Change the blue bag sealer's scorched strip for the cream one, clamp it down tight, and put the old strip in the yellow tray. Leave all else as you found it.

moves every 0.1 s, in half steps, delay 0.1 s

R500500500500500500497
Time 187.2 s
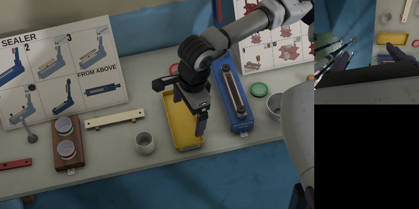C553 R489775436487599495457499590110e574730486

R504504504500504500500
R512508513500508500490
R525516526500516497500
R537526539499526496492
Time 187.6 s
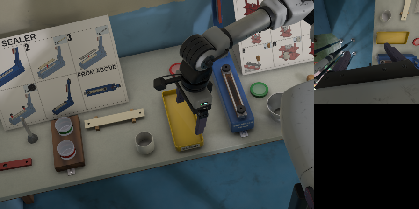C553 R491776438487599496460499592100e576730486

R547532547499532496500
R552536553499536496492
R554536554499536496500
R555536556499538496492
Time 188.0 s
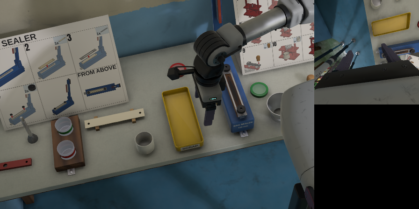C553 R501783448489599498483500599084e588732487

R555538556499538496500
R555538556499538496492
R555536556499536493500
R554536554499536493492
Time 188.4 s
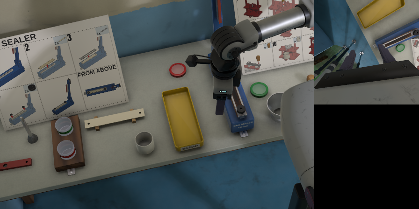C553 R512791460492600499510501599068e603734486

R552538553499538496500
R550542550499538496491
R544546544499538496500
R536552537500536494494
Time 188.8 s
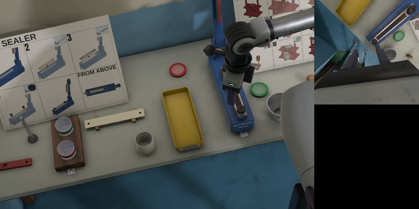C553 R523799470496600500536502593051e614737483

R524558524500534494500
R513564512499532496497e500524506
R505556503500528497500e494526508
R501542501500520497500e491520508
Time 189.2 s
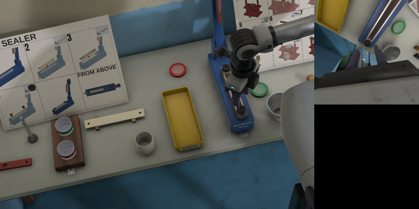C553 R527812475499600500558501582042e618740482

R500524500501510499500e496508504
R500510500500504500500e499504501
hold
hold
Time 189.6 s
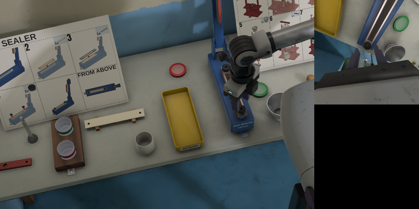C553 R528816475500600500564500577042e617743483

R500502500
R500508500
R503518500500500500495
R504528502
R504536502500500500494
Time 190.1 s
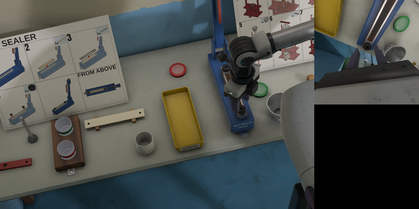C553 R528818475500600500564500577042e617745484

R501532501
R500524500
R500512500
hold
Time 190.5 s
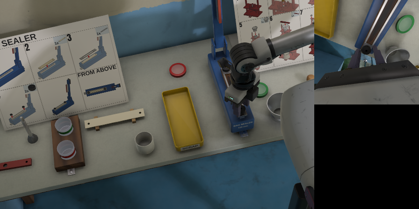C553 R528824475500600500564500577036e617747484

hold
R499500499500500500464
hold
hold
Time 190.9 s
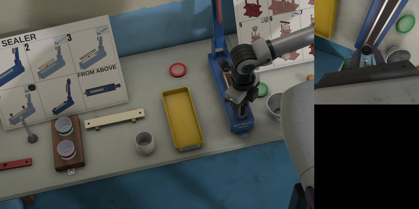C553 R528825475500600500564500577036e617747484

hold
hold
hold
R500500500500494500500
R500500500500458500500
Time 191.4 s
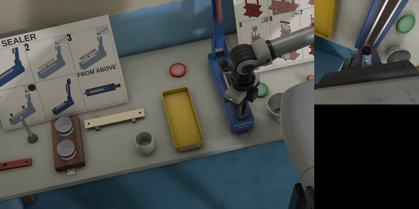C553 R528825475500600500563500577025e617747484

R500500500500418500500
R500500500500398500500
R500500500500394500500
R500500500501394499500
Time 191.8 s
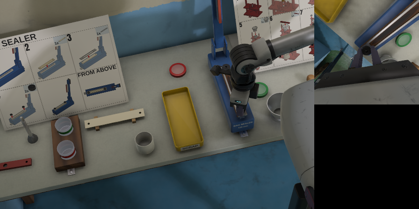C553 R528825475500600500521500598025e617747484

R500500500501394499500
R500500500501394499500
R500500500500394500500
R500500500500394500500
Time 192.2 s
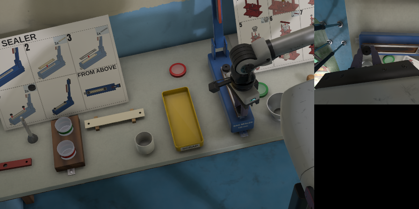C553 R528825475500600500448500585025e617748484

R500500500501394499500
R500500500503394500500e503508500
R500500500500394500500
R500500500500394500500
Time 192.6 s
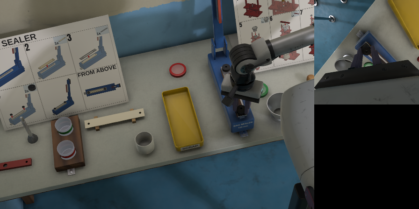C553 R528825475500600500403500526025e617748484

R500500500500394500500
R500500500500394500500
R500500500500394500500
R500500500500394500500
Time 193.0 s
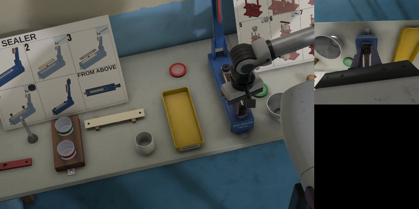C553 R528824475500600500412500452025e617749484

R500500500500394500500
R500500500501394501500
R500500500503400500510
R500500500501436499507
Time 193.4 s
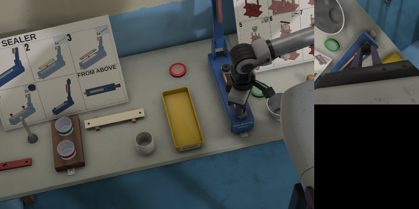C553 R528824475500600500469500405025e617749484

hold
R500500500500496500500
R500500500501508501500
R500500500501546501500
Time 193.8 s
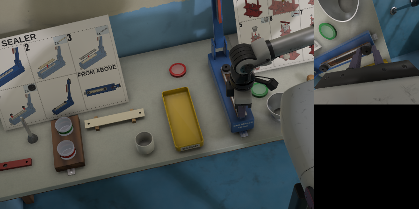C553 R528824475500600500498500400032e617749484

R500500500500588500500e503502500
R501500501500612500500
R500500500499616501500
R500500500499616501500
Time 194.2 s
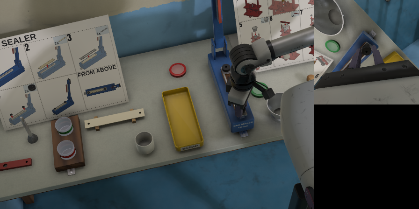C553 R528824475500600500448500415032e617749484

R500500500499616501500
R500500500500616500500
R500500500500616500500e499502501
R500500500500616500500
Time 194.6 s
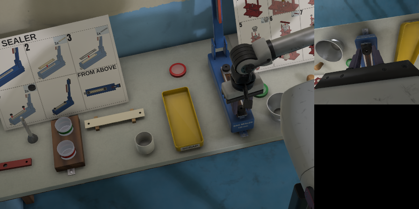C553 R528824475500600500402500481032e617748484

R500500500499616501500
R500500500499616501500
R500500500499616501500
R500500500500616500500
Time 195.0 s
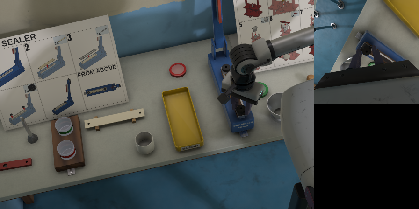C553 R528824475500600500420500560032e617748484

R500500500500616500500
R500500500500616500500
R500500500499616501500
R500500500499616501500
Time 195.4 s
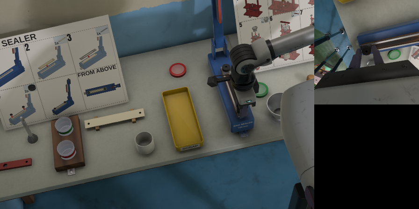C553 R528824475500600500490500600032e617747484

R500500500500616500500
R500500500500616500500
R500500500500616500500e500502500
R500500500499618501500
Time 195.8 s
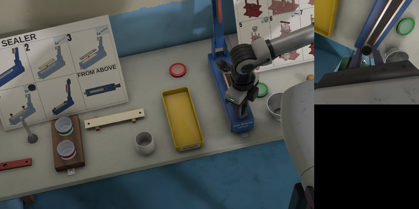C553 R528824475500600500575500567032e616746484

R500500500499616501500
R500498500500616500500
R500500500500616500500
R500500500500616500500
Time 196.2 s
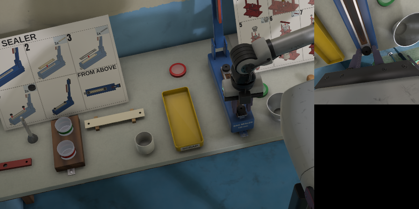C553 R528824475500600500600500500032e617746484

R500500500499616501500
R499500499499616501500
R500500500500608500500
R500500500499570499500
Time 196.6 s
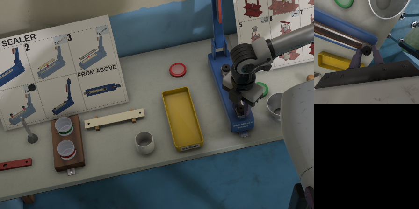C553 R528824475500600500559500419032e616743484

hold
R500500500500504500500
R500500500500500500468
hold
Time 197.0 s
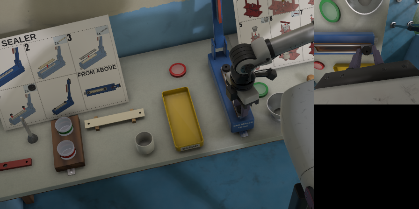C553 R528824475500600500541500409032e616743484

hold
hold
hold
hold
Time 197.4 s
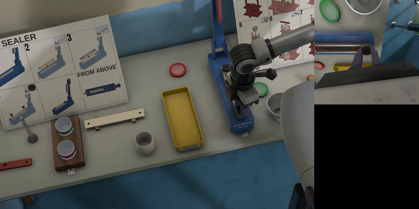C553 R528824475500600500541500409023e616743484

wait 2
R500500500500454500500e501512501
R500500500500408500500
R500500500500386500500
R500500500501384501500
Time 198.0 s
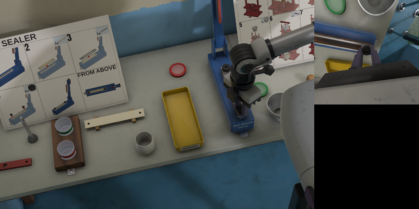C553 R528824475500600500567500426023e616745484

R500500500501384501500
R500500500501384501500
R500500500501384501500
R500500500501384501500
